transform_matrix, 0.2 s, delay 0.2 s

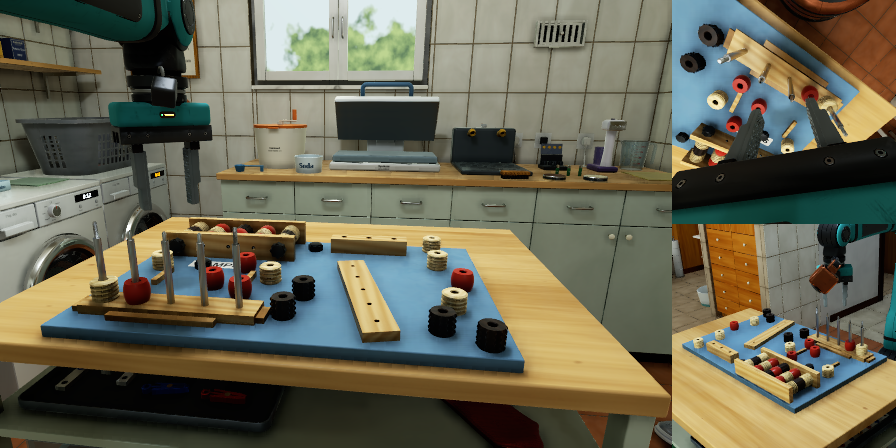R 500 34 1064, 1 0 -100, -67 74 0, 50. Camera -37 -218 1180, 96 6 -26, 6 -100 0
matrix: -0.743 -0.669 0.009 0.500 -0.669 0.743 0.005 0.034 -0.010 -0.003 -1.000 1.064; gripper: 0.050

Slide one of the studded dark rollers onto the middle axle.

matrix: -0.743 -0.669 0.007 0.498 -0.669 0.743 -0.001 -0.081 -0.005 -0.006 -1.000 1.070
